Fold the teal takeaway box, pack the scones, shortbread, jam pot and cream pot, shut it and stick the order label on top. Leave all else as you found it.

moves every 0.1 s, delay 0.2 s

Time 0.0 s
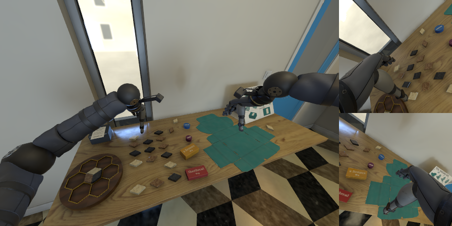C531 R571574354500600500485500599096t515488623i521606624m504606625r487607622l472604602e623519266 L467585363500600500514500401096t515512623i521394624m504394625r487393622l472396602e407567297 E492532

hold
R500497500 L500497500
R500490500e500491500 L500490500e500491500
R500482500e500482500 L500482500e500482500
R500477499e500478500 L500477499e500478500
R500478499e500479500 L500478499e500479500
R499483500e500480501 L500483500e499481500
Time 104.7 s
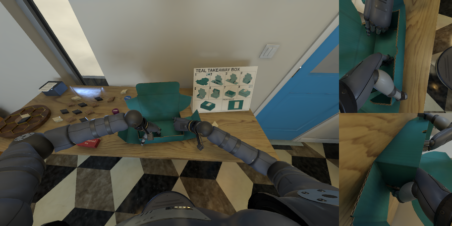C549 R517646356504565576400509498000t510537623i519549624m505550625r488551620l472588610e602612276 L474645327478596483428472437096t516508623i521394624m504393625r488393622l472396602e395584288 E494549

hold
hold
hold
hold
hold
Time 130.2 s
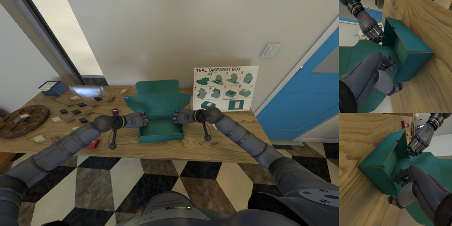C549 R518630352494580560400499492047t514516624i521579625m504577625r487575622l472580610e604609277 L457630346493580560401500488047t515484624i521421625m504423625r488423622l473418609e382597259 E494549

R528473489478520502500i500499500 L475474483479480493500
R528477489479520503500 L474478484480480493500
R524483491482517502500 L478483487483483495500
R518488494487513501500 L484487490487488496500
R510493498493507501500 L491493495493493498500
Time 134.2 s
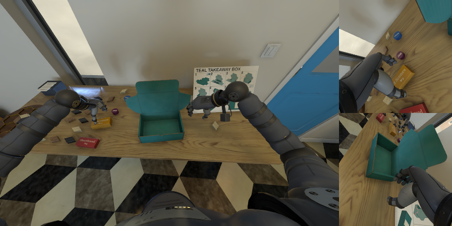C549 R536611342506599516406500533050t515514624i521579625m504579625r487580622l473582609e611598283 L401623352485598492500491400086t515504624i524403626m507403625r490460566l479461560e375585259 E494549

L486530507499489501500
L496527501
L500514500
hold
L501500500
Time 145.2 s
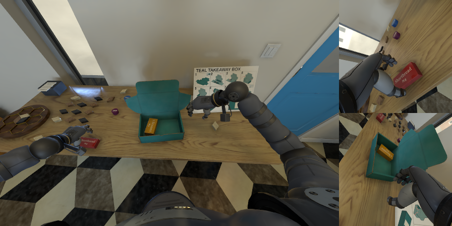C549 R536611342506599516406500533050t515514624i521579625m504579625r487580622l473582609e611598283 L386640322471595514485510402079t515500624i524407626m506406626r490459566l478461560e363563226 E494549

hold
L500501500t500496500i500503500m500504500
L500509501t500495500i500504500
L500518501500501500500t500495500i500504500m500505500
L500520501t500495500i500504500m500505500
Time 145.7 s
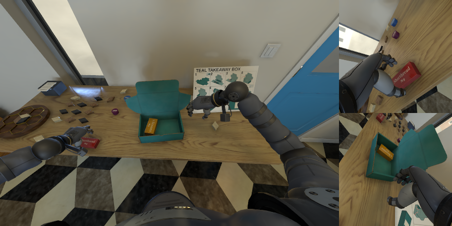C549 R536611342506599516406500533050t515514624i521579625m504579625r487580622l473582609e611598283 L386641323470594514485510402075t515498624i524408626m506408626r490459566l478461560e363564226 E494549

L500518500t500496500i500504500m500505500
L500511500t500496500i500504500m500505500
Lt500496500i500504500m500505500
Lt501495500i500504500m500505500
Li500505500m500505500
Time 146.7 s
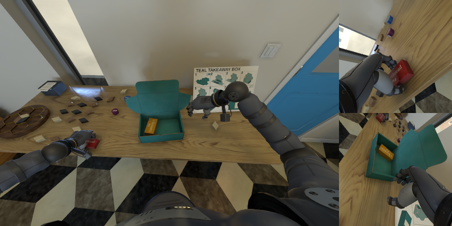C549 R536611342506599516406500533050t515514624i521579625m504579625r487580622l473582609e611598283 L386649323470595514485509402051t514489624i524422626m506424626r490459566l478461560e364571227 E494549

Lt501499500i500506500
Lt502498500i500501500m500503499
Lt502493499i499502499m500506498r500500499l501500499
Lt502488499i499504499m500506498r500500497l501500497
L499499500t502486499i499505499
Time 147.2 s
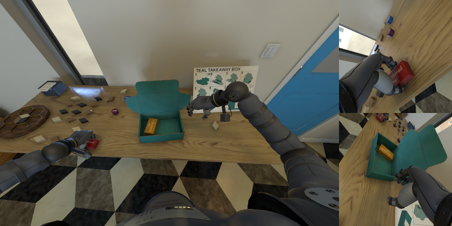C549 R536611342506599516406500533050t515514624i521579625m504579625r487580622l473582609e611598283 L386649323470595514484510402048t513489625i524426626m506426626r490459566l478461560e364571227 E494549

L499488500t502486499i500506499m500506499r500500497l501500497
L500473501m500507499r500500497
L501462500l500500498
L501459499r500500497l500500498
L500463500
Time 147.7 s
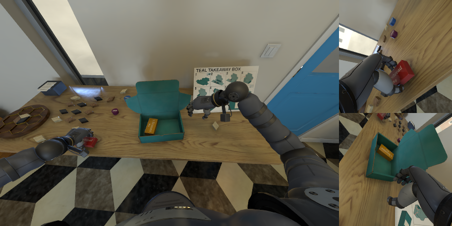C549 R536612342506599516406500533050t515514624i521579625m504579625r487580622l473582609e611598282 L386641323471595514485510402046t515487625i524427625m507427626r490460561l479461555e363567226 E494549

L500470500t500487498r500499497l500499498
L500483500
hold
Lt500487499r500499498l500499498
hold
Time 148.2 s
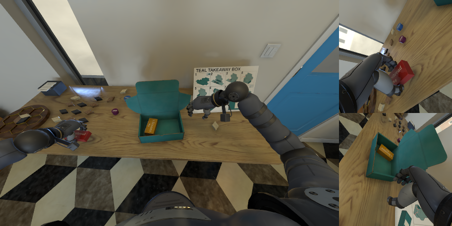C549 R536611342506599516406500533050t515514624i521579625m504579625r487580622l473582609e611598283 L386626323471595514485510402045t514487624i524427625m507427626r490459558l478460553e362555225 E494549

L502499500
L516496504500501500500
L532492509500502500500
L546488512500503500500
L554486515500503500500
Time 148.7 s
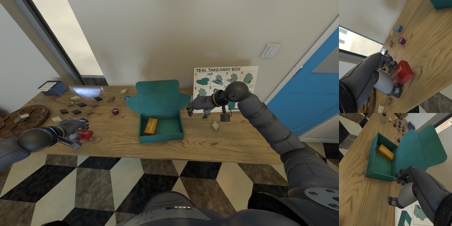C549 R536611342506599516406500533050t515514624i521579625m504579625r487580622l473582609e611598283 L391625324471595514484510402046t514488624i524427625m507427626r490458556l478459551e362557225 E494549

L558485515500503500500
L559485515500504500500e522547545
L558486515500504500500e528540550
L558488516500503500500e533535552
L558491515500503500500
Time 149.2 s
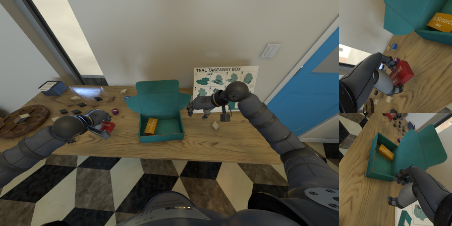C549 R536611342506599516406500533050t515514624i521579625m504579625r487580622l473582609e611598283 L421618332472595516477510403046t514488624i524427625m507427626r490458556l478459551e369584242 E494549

L559495515500504500500
L559499516500504500500
L559502516500504500500
L559505515500504500500
L559508515501504499500e545508531
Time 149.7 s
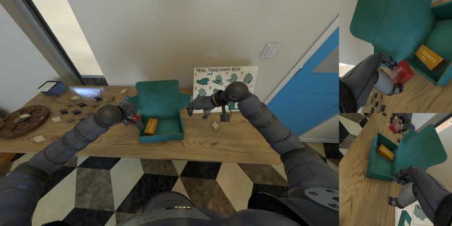C549 R536612342506599516406500533050t515514624i521579625m504579625r487580622l473582609e611598283 L453615341473595518471510405046t514488624i524427625m507427626r490458556l478459551e391600270 E494549

L558509515501503499500
L558509515500503500500
L558510515500504500500
L555513513501504499500
L538522509501503499500
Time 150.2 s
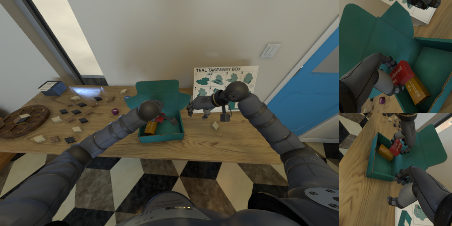C549 R536611342506599516406500533050t515514624i521579625m504579625r487580622l473582609e611598283 L485619350474595519465509407046t514488624i524427625m507427626r490458556l478459551e417604287 E494549

L520533505e513508496
L506541502e502510491
L499542500
L498534499
L500524499500500500500
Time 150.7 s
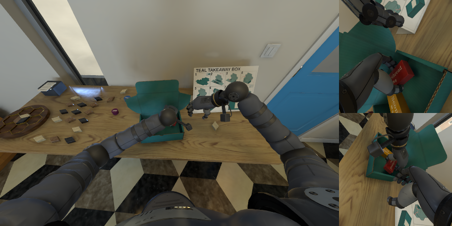C549 R536612342506599516406500533050t515514624i521579625m504579625r487580622l473582609e611598283 L500636354475595521462510408045t514487624i524427625m507427626r490458556l478459551e431607289 E494549

L500518500
L500515500
L499508500
hold
hold
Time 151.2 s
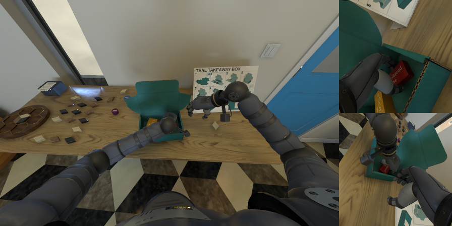C549 R536612342506599516406500533050t515514624i521579625m504579625r487580622l473582609e611598283 L500648354475595521462510408046t514487624i524427625m507427626r490458556l478459551e431612284 E494549

hold
L500500500t500493500i500503500m500504499
Lt501500500i500500501m500501500
Lt500501500i500498500m500498500
Lt500502500i500497500m500497500
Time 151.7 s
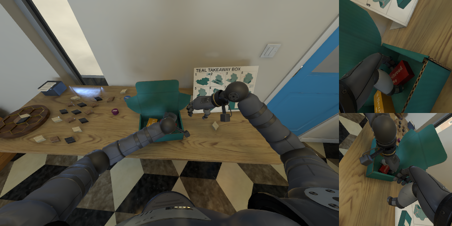C549 R536612342506599516406500533050t515514624i521579625m504579625r487580622l473582609e611598283 L500648354475595521462510408046t514488625i524427626m507427626r490458556l478459551e431612284 E494549

L500500499t500503500i500496500m500496500
Lt500504500i500493500m500491500r500501502l500501501
Lt500501500m500493500r500501506l501502505
Lt500497499m499496499r500500505
L500491500t501496500r500501503
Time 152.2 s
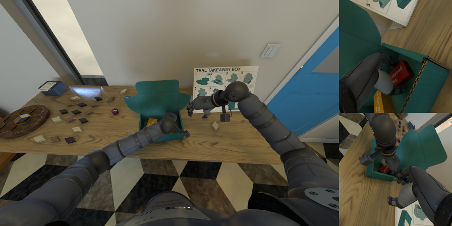C549 R536612342506599516406500533050t515514624i521579625m504579625r487580622l473582609e611598283 L500648354475595521462510408058t514492625i524420626m507419626r490459557l478459552e431612284 E494549

L500474500r500500502l500500502
L500459500r500500502
L500450500r500500502l500500502e500483517
L500451500r500500502e501481518
L500457500r500500502l500500502
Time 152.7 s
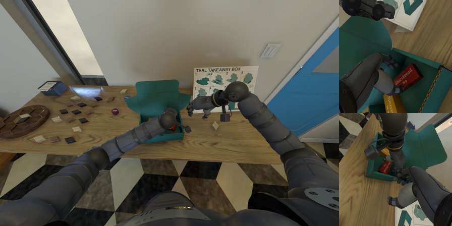C549 R536612342506599516406500533050t515514624i521579625m504579625r487580622l473582609e611598283 L500635354475595521462510408056t515489625i524418626m506417625r490459563l479461557e431609286 E494549

L500470500
L500487500r500501502
hold
hold
L485498492499499497500t500504500i499495500m500496500
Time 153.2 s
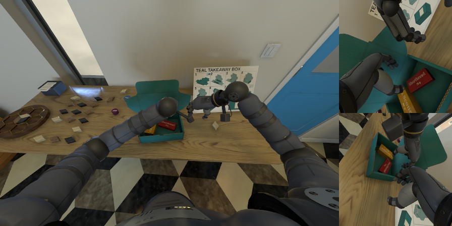C549 R536611342506599516406500533050t515514624i521579625m504579625r487580622l473582609e611598283 L500619354475595521462510408056t515489625i524418626m506417625r491460566l478461559e431602293 E494549

L469496484498499495500t500509500i499491500m500491500
L455495477496499493500
L448494473495498491500
L445493472496498490500e447503467
L445494473496498491500e446498463
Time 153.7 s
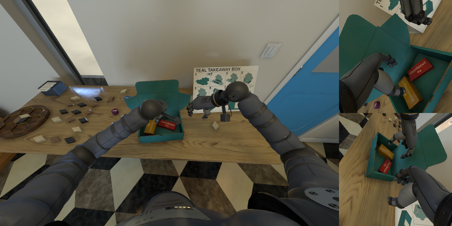C549 R536611342505599516406500533050t515514624i521579625m504579625r487580622l473582609e611598283 L485617346483597516464510407072t515496625i523410626m506409625r491460566l478461559e420605287 E494549

L444495477495498491500e448494459
L443496482495498491500e450488455
L442499495495498491500
L442503510496498492500
L448508525497498494500
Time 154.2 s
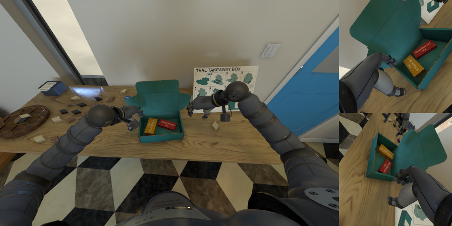C549 R536612342505599516406500533050t515514624i521579625m504579625r487580622l473582609e611598283 L455615334500600509469508405074t515498625i523409626m506409625r491460566l478461559e391604265 E494549

L454510537498498495500
L459511544498499496500
L462512546499499497500
L464513546499499497500
L464513546499499497500
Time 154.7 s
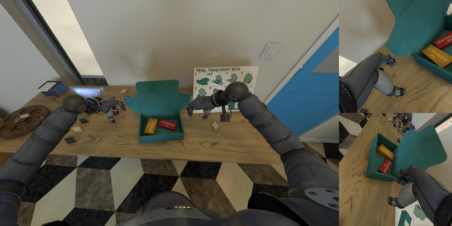C549 R536612342506599516406500533050t515514624i521579625m504579625r487580622l473582609e611598283 L429619351511599503472506404074t515498625i523409626m506409625r491460566l478461559e381597257 E494549

L464513547500499497500
L465514546500499498500
L470519540499500498500
L476525531499500499500
L487530517
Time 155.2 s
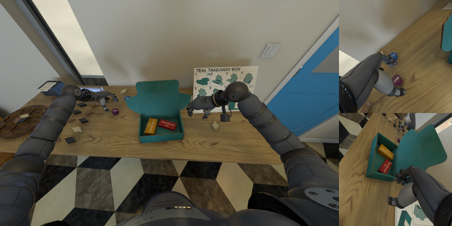C549 R536612342506599516406500533050t515514624i521579625m504579625r487580622l473582609e611598283 L409627376518598502474506404074t515498625i523409626m506409625r491460566l478461559e388595272 E494549

L497530506
L501519500
hold
hold
L501500500500500500500
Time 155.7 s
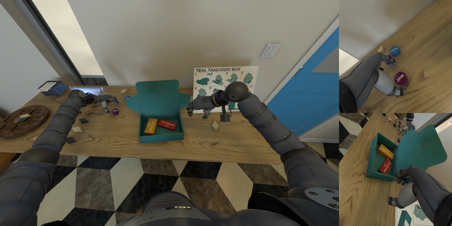C549 R536612342506599516406500533050t515514624i521579625m504579625r487580622l473582609e611598283 L404639382518598501474506404074t515498625i523409626m506409625r491460566l478461559e396594280 E494549

hold
L500505501t500496500i500503500m500505500
L499514502
L499519502t500496500i500503500m500505500
L500520501t500496500i500503500m500505500
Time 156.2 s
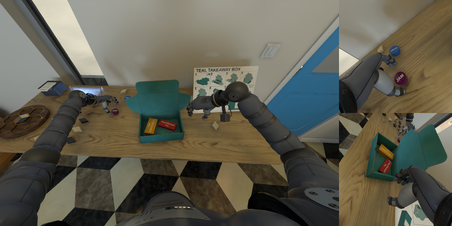C549 R536612342506599516406500533050t515514624i521579625m504579625r487580622l473582609e611598283 L404641382518598501474506404070t515496625i523411626m506411625r491460566l478461559e396595280 E494549

L500515500t500496500i501503500m500505500
Lt500496500i501503500m500505500
L500501500t500496500i500504500m500505500
Lt500496500i500504500m500505500
Lt500496500i500504500m500505500
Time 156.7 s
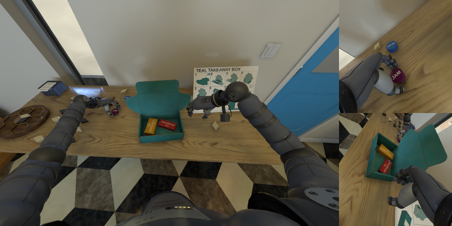C549 R536612342506599516406500533050t515514624i521579625m504579625r487580622l473582609e611598283 L404648383518598501474506404058t515490625i524415626m506419625r491460566l478461559e399596282 E494549

Lt500496500i500504500m500505500
Lt500496500i500505500m500505500
Lt500496500i500505500m500505500
Lt500496500i500506500m500505500
Lt500496500i500506500m500505500
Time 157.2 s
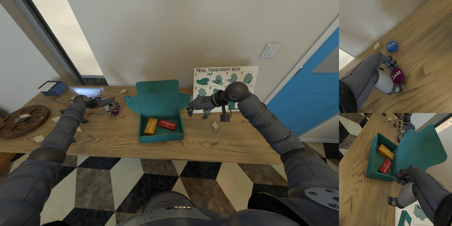C549 R536612342506599516406500533050t515514624i521579625m504579625r487580622l473582609e611598283 L404648383518598501474506404044t515484625i524423626m506427625r491460566l478461559e399596282 E494549

Lt500501500i500506500m501500500
Li500506500
Lt500497499i500502499m500502499
Lt500491499i499502499m500504499r500499499
Lt500488499i499503499m500505499r500500497l501500497
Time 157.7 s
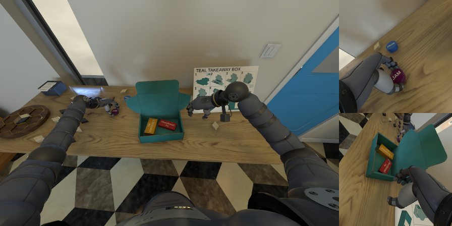C549 R536612342506599516406500533050t515514624i521579625m504579625r487580622l473582609e611598283 L404648383518598501474506404040t515484625i524430626m507429625r491460566l478461559e399596282 E494549

hold
L500493500i500505499r500500497
L500481500r500500497l501500498
L500469500l500500498
L500462499t501491498r499500497l500500498
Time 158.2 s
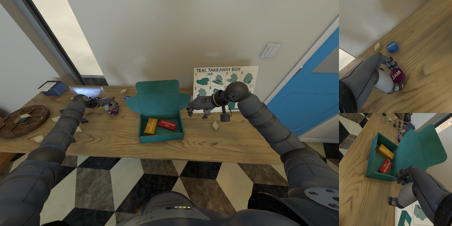C549 R536612342506599516406500533050t515514624i521579625m504579625r487580622l473582609e611598282 L404646383518598501474506403037t515482625i524430625m507430625r491460563l479461556e399596281 E494549

L500462500m499505498r499500497l500499498
L500467500
L500478500r500499498l500499498
L500490500t501490499r500499498
hold
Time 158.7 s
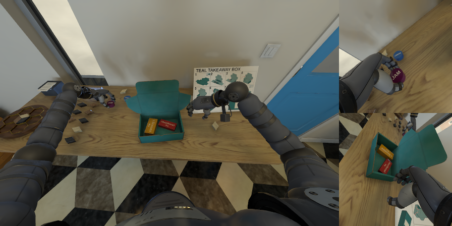C549 R536612342506599516406500533050t515514624i521579625m504579625r487580622l473582609e611598283 L404628383518598501475506403037t515482624i524430625m506431625r490460559l479460553e394591281 E494549

Lr500499499l500499499
hold
L506498493500501500500
L516495479500504500500r500499499
L526493465500506500500e482510471
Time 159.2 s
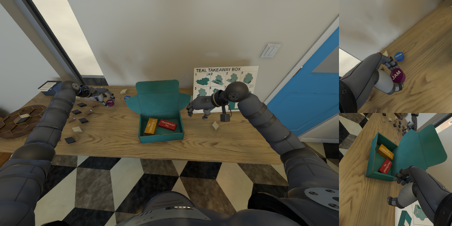C549 R536612342506599516406500533050t515514624i521579625m504579625r487580622l473582609e611598283 L404627382518598501474506404037t516482624i524430625m506431625r490459557l478459551e394591281 E494549

L533491455500508499500
L536490451500509499500t501488498i499506499m500505499r499499499
L537489450500509500500t501487498m500506499
L538489450499509500500
L538490450499509499500r500499500
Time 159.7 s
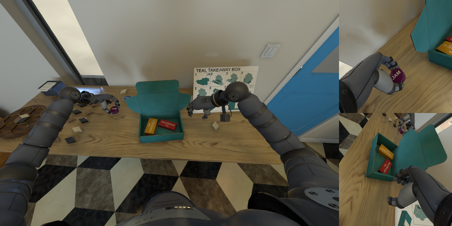C549 R536612342506599516406500533050t515514624i521579625m504579625r487580622l473582609e611598283 L420622361518598500462507408037t516482624i524430625m506431625r490458556l478458551e385596267 E494549

L538490451499510499500
L540490453499511499500
L546492459500514500500
L553496469500519500500
L558499483499523499500
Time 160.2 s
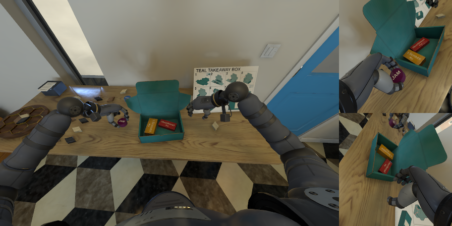C549 R536612342506599516406500533050t515514624i521579625m504579625r487580622l473582609e611598283 L442617334518598496445506417036t516482624i524430625m506431625r490457556l478458551e379596254 E494549

L561502497499526499500
L562505508500529500500
L562507514500530500500
L561508518500529500500
L560508519500529500500
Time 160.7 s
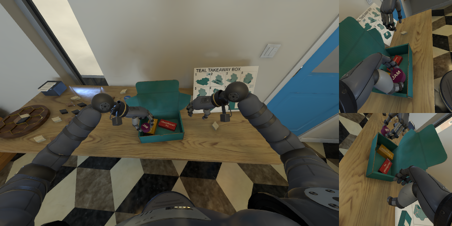C549 R536612342506599516406500533050t515514624i521579625m504579625r487580622l473582609e611598283 L474618330514598488413506451036t516482624i524430625m506431626r490457556l478458551e393602270 E494549

L552514516500525499500
L537525510501517499500
L519535505501509500500
L505541502
L499539501
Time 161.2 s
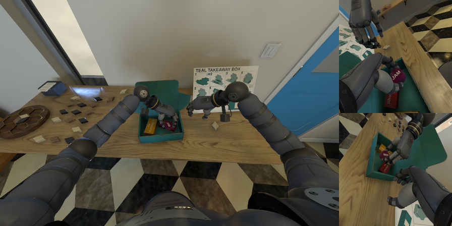C549 R536612342506599516406500533050t515514624i521579625m504579625r487580622l473582609e610598282 L500627337507598483400506494036t516481624i524430625m506431626r490457556l478458551e420601291 E494549

L499530500500500499500
L500521500
L500518499
L500513500
hold
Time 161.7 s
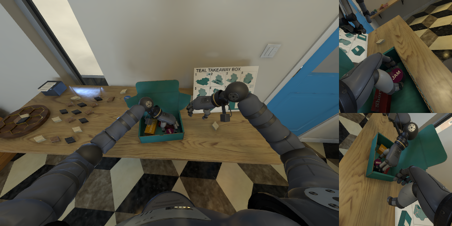C549 R536612342506599516406500533050t515514624i521579625m504579625r487580622l473582609e611598282 L501644338507598482400507495036t516482624i524430625m506431626r490457556l478458551e424606288 E494549

hold
hold
Lt500488498m501506498
hold
Lt500494499i499503499m500503499
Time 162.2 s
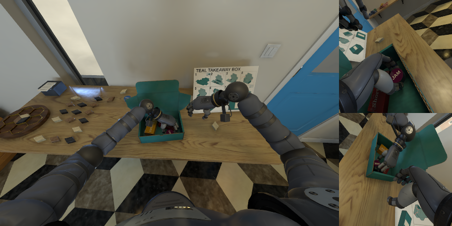C549 R536612342506599516406500533050t515514624i521579625m504579625r487580622l473582609e611598283 L501647338507598483400507495036t516482624i524430625m506431626r490457556l478458551e425607287 E494549

Lt501500500i500499500m499500500
Lt500501500i500498500m499499500
Lt500502500i500497500m500497500
Lt500503500i500496500m500496500
Lt500506500i500492500m500491500r500501502l500501501
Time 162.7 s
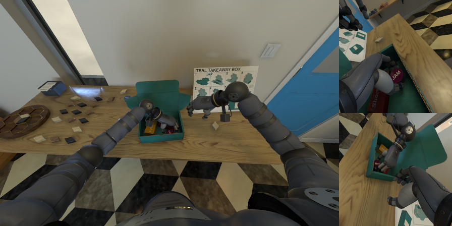C549 R536612342506599516406500533050t515514624i521579625m504579625r487580622l473582609e611598283 L501647338507598483400507495040t516483625i524428625m506429626r490457556l478458551e425607287 E494549

Lt500503500i500494500r500500504l501503503
Lt499500500r500501504l501502505
Lr500503504l500501503
Lr500503504l500500502
L500491500r500501505l500500502
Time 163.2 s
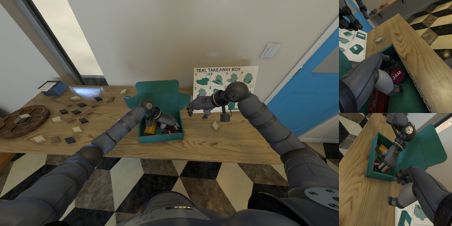C549 R536612342506599516406500533050t515514624i521579625m504579625r487580622l473582609e611598283 L501647338507598483400507495052t515487625i524421625m506420626r490458560l479461555e425607287 E494549

L500476500
L500461500r500500502l501500502
L500452500r500500501l501500502
L500453499
L500459499l500500501
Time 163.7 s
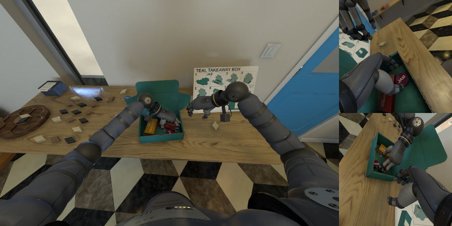C549 R536612342506599516406500533050t515514624i521579625m504579625r487580622l473582609e611598283 L501634338507598483400507495051t515486625i524420625m506420626r490460566l479461558e424604289 E494549

L500472500l500500501
L500487500
hold
hold
hold
